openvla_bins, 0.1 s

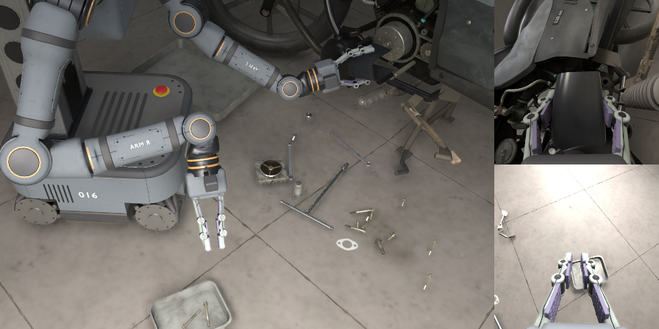R -67 153 1079, 12 99 12, -98 14 -16, 15. L 333 -273 1437, 96 -27 -6, 26 80 53, 69. Camera 1190, 1 -70 -72

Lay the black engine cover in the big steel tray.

128 128 128 128 128 128 36 122 130 133 124 128 125 142
